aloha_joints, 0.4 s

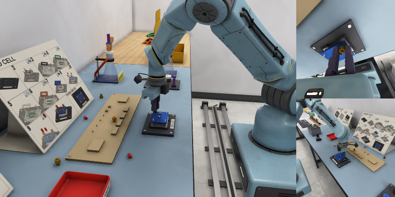R joints -35 46 -64 123 42 58 119, 469 -78 59, 0 0 -100, -33 -94 0, 15. Torso joints 462. Base. Camera 381 765 459, 13 -91 -40, -99 -14 1
[-0.609, 0.801, -1.114, 2.141, 0.728, 1.021, 2.073, 0.20, 0.462, 0.000, 0.000, 0.000]

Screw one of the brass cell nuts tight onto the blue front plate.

[-0.686, 0.917, -1.258, 2.153, 0.792, 1.169, 2.526, 0.07, 0.462, 0.000, 0.000, 0.000]
